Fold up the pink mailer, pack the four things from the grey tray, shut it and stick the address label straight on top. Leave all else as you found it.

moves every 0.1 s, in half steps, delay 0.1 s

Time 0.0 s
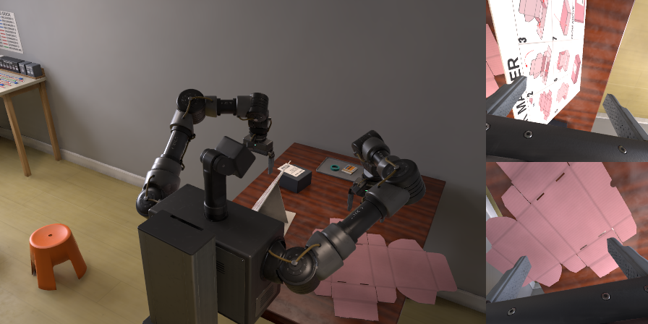C529 R614733573500600500417500556110e615659512 L518720631500600500417500556110e458649618

hold
R500496500 L500496500
R500484500e500484500 L500484500e500484500
R500470500e500468500 L498470499e499468502
R498456499e500458500 L498456499e500458500
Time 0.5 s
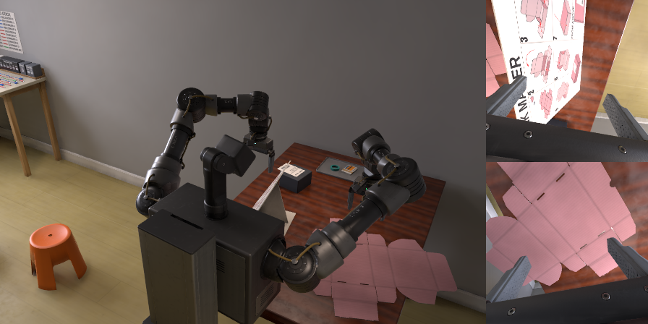C529 R614731573500600500417500556110e615658512 L518717631500600500417500556110e458647618

R499448497e498454499 L498448499e502454496
R500448500e498452499 L500448500e502452496
R500452500e498454499 L500452500e501454498
R500458500e500458500 L500458500e500458500
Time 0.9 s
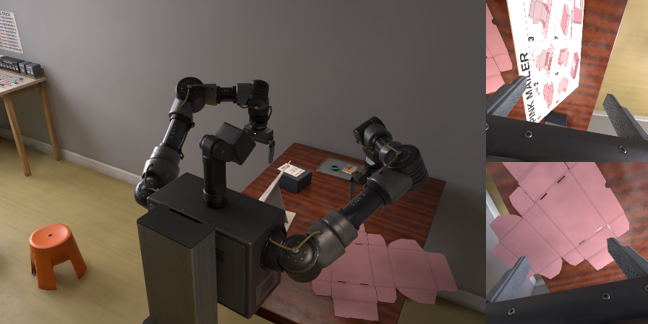C529 R614720573500600500417500556110e615648512 L518707631500600500417500556110e458637617

R500460500e500460500 L500460500e500460500
R500460500e500462500 L500460500e500460500
R500460500e500460500 L500460500e500460500
R500460500e500460500 L501460498e500460500
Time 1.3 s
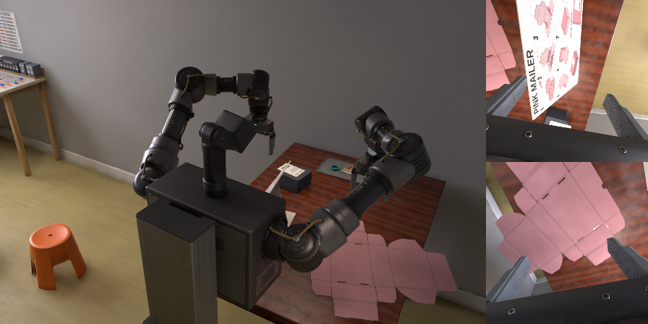C529 R614711573500600500417500556110e614639512 L518698631500600500417500556110e458628617

R500462500e500462500 L501464498e499462502
R500472500e504466502 L500472500e500466506
R498486499e504480500 L499486502e500480506
hold
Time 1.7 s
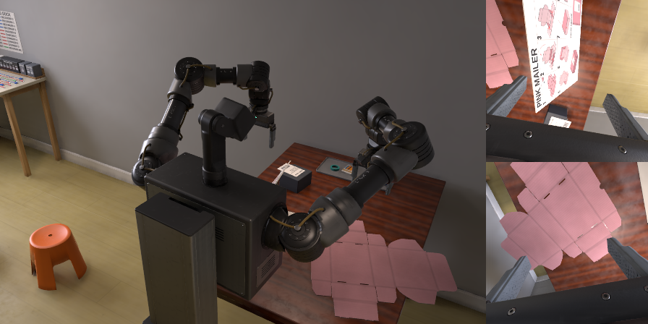C529 R614704573500600500417500556110e615631512 L518690631500600500417500556110e458620618

hold
hold
R500498500
L499498497
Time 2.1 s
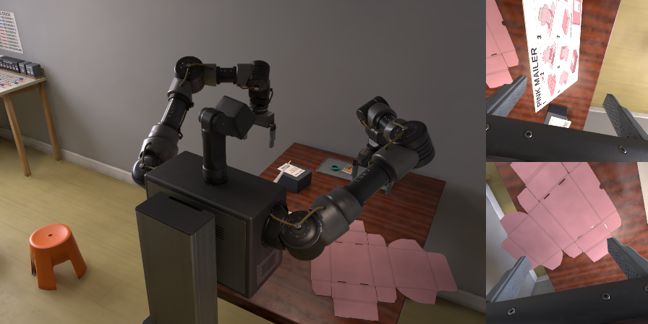C529 R614704573500600500417500556110e615630512 L518691631500600500417500556110e458619618

B498500504
B493500511
B486500521
R494496498 B480499531
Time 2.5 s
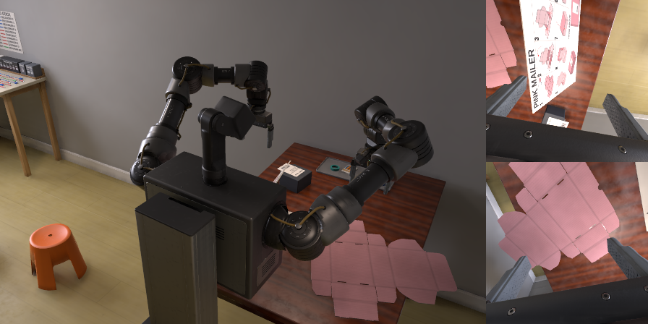C529 R611704575500600500416500554110e614630513 L515691630499600500416500555110e455619617

R493494497 L491496496 B475499541
R494496500 B470499548
B465498555
B460498563
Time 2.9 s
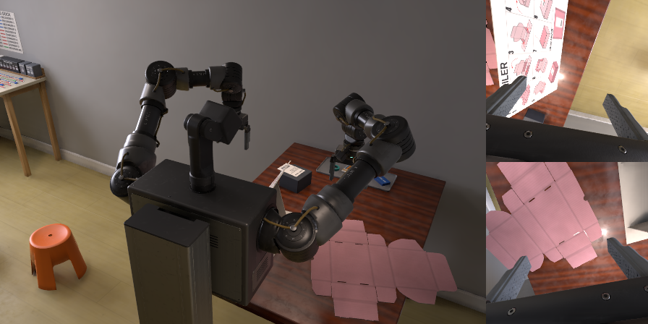C529 R593704581500600500410500543110e605630520 L490691624500600500410500543110e436619604

R497498497 L497498497 B456497568
R495496496 B454497572
B451497577
B450496577
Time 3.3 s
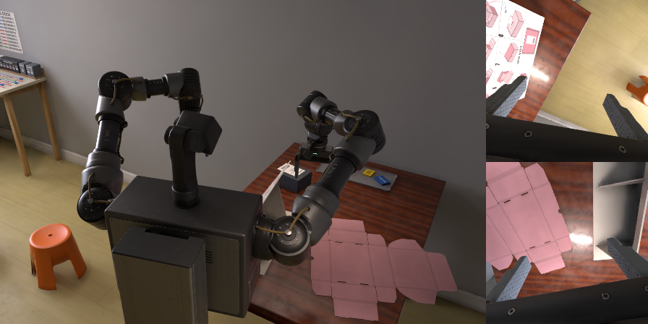C529 R566704586500600500403500526110e588630529 L457691609500600500403500526110e404619576

B449496580
B449496580
B449496578
R501498498 B451496575
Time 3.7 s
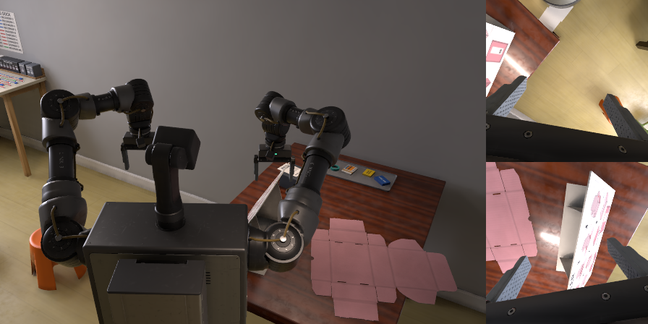C529 R526704584500600500400500498110e566630535 L415691576500600500400500499110e376619537

B454497571
B456497568
B460497563
B464498556
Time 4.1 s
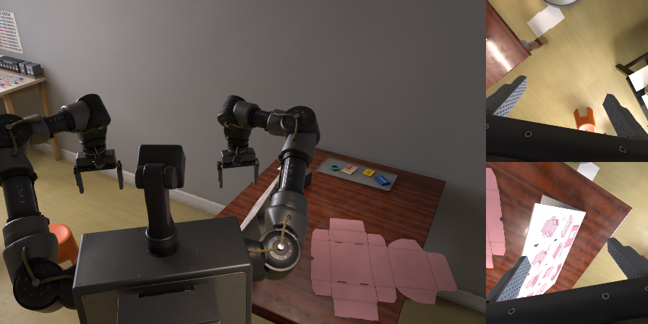C529 R496704575500600500403500477110e545630535 L389691543500600500403500477110e359619495

R502500501 B469498547
L503500503 B473498541
B479499532
R503502503 L502502505 B485499521
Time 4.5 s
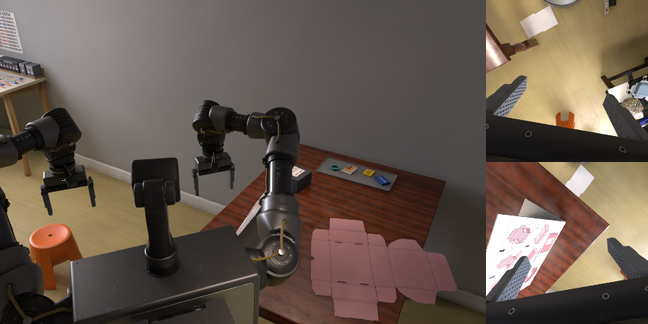C529 R478704565500600500407500463110e530630533 L376690518500600500407500463110e353619464

B492499513
R505502504 L504502506 B498499507
B505499506
B512499510
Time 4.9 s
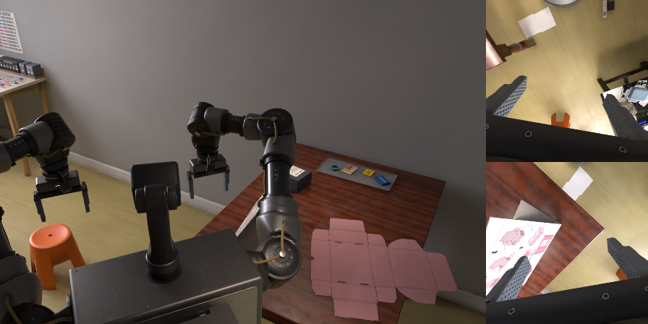C529 R475704563500600500408500461110e527630531 L375691513500600500408500461110e353619455

R497502503 L497500503 B520500516
B527500521
L493502501 B535500526
L495504502 B541501530
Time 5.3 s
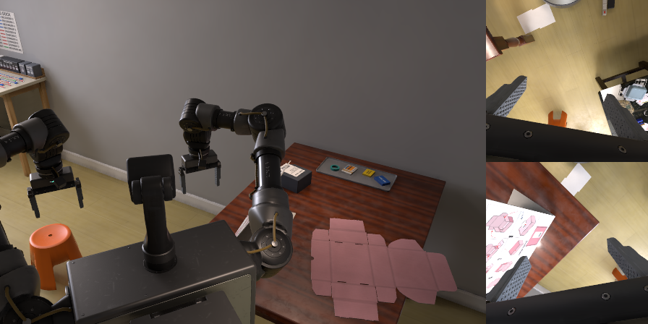C529 R466704571500600500410500457110e520630540 L367690518500600500410500457110e349619459

R497502503 B547501534
B553502536
B557502539
B561503541
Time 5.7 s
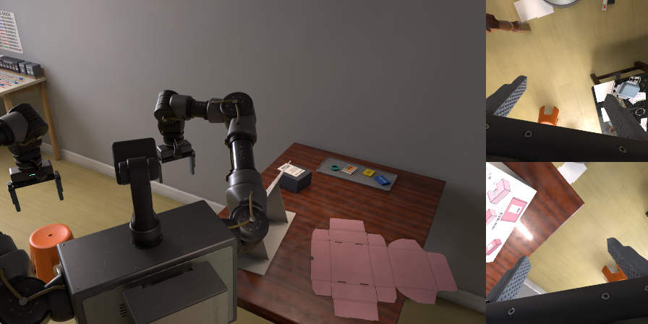C529 R441704590500600500414500449110e500630562 L348690527500600500414500449110e336619467

B565503542
B569503544
B570504544
B570504545
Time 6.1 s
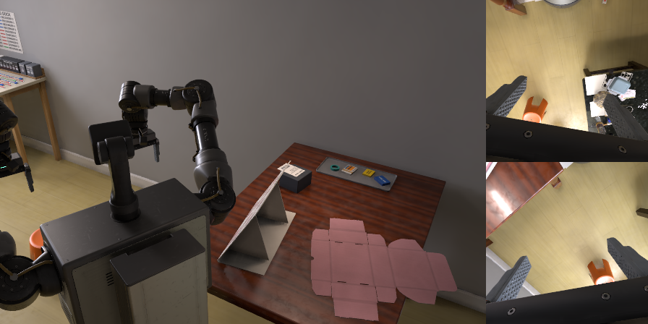C529 R405704610500600500421500439110e468630590 L321691537500600500421500439110e317619475

B571504543
L500498496 B571504542
B568503540
B565503538
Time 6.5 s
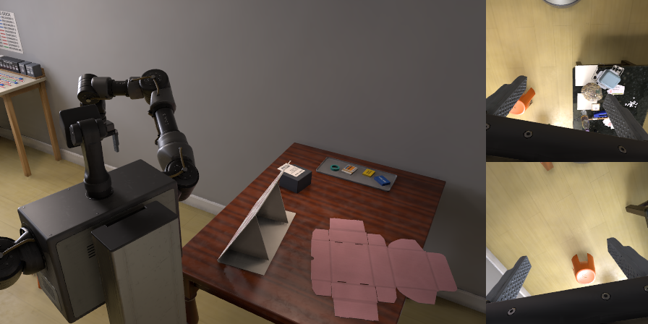C529 R363704627500600500430500428110e428630615 L290691543500600500430500428110e295619481

B563503537
B560503535
B554502531
B548502528
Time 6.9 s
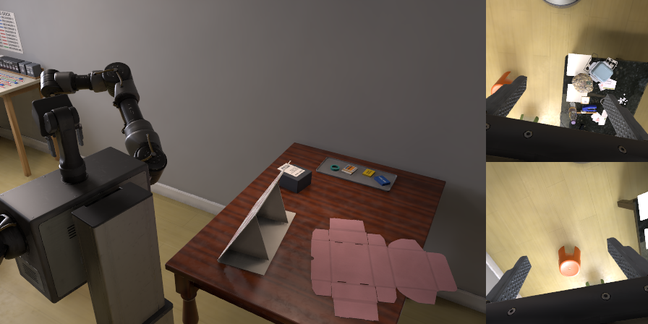C529 R327704638500600500439500421110e392630634 L263691545500600500439500421110e275619484

B543502525
B537502521
B530501516
R504498500 L502500501 B523501511
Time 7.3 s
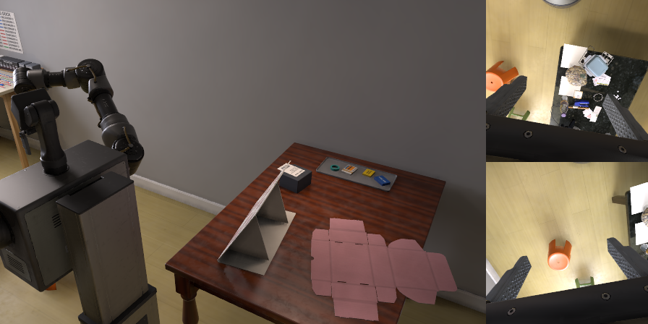C529 R301704642500600500445500416110e365630644 L245691545500600500445500416110e261619485

B516501508
B508501505
hold
B502501499
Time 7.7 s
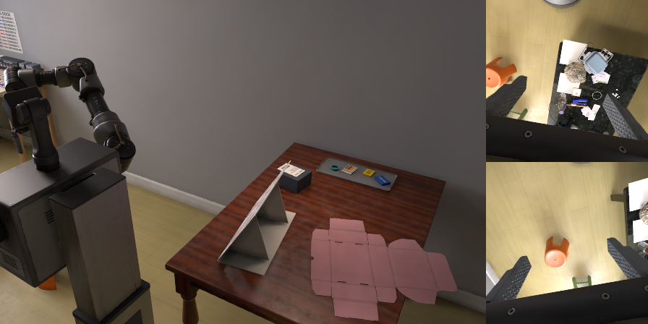C529 R295704644500600500446500416110e356630647 L240691547500600500446500416110e255619487

B505501495
B508501489
B510501484
B512501479
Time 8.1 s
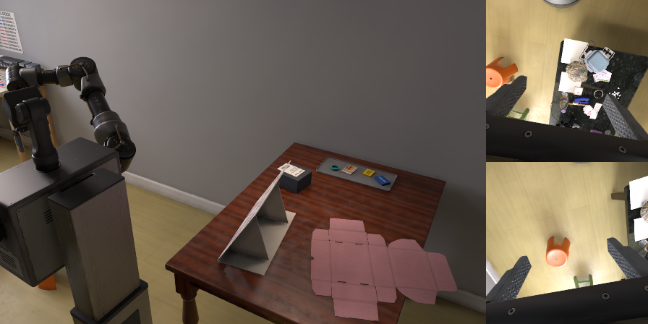C529 R295704647500600500445500417110e356630649 L239691550500600500445500417110e253619489

L504498502 B515500475
B518500471
R502500501 B520500467
L497502503 B522500462
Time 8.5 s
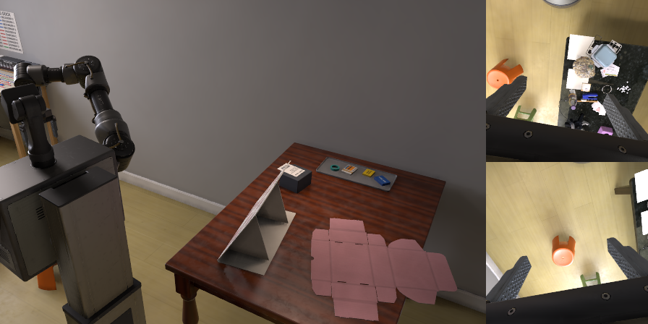C529 R299704656500600500439500420110e359630653 L237690563500600500439500420110e247619501

B525500457
B528499453
B530499448
B531498446
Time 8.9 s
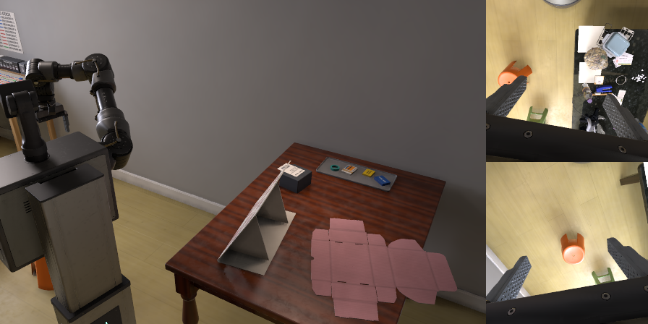C529 R307704670500600500431500428110e366630661 L234691586500600500431500428110e238619521

R502500501 B534498442
L502500501 B536498439
B538497438
B541497434
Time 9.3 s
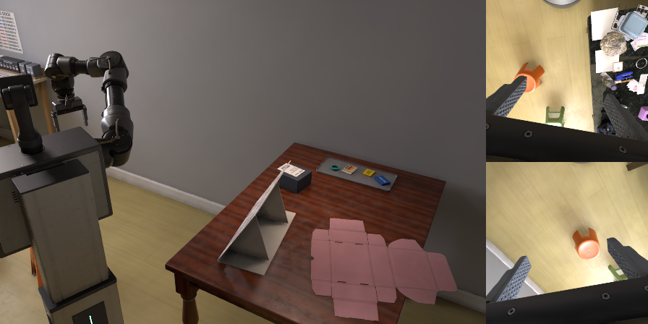C529 R321704688500600500420500440110e377630670 L235691616500600500420500440110e229619551

B542497434
L501500503 B543496432
B545496429
B547496429
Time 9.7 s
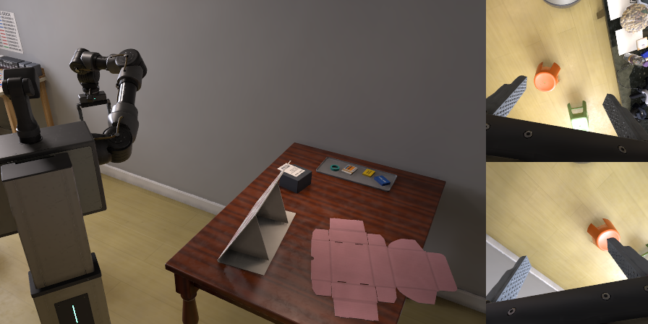C529 R343704708500600500410500457110e394630678 L244691654500600500410500457110e225619590

B549496428
R502500501 B550495425
B551495424
B552495425
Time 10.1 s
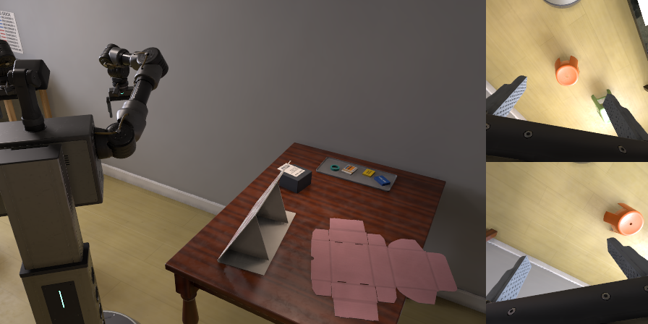C529 R371704724500600500402500478110e414630683 L263691694500600500402500478110e230619636

B554495424
B555495422
L502500501 B555495421
L504500502 B555495419
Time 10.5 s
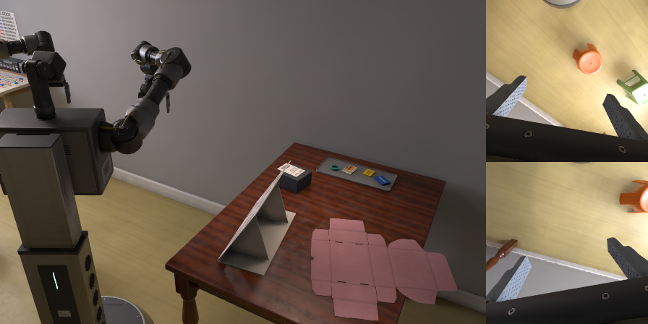C529 R405704735500600500400500502110e436630684 L293691731500600500400500502110e246619682

B557494417
B558494417
B558495417
B558494417
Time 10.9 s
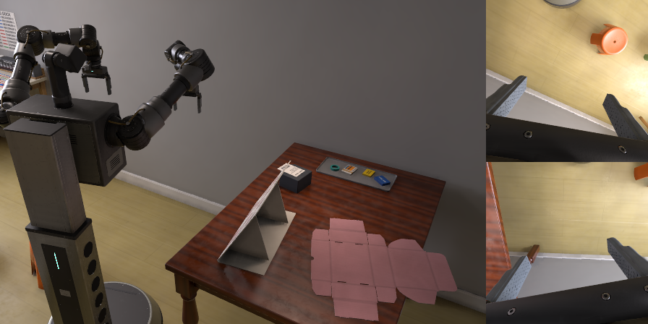C529 R442704736500600500404500528110e460630680 L334691762500600500404500528110e276619726

B559494414
R503500497 B558494416
B558494416
B558494417
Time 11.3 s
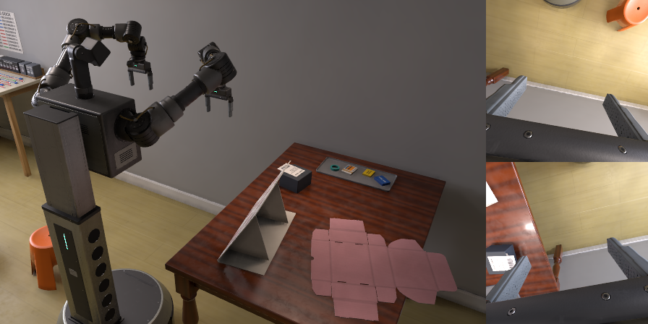C529 R480704728500600500415500553110e482630669 L382691782500600500415500553110e317619763

B559495418
B557495421
B557495418
B556495420
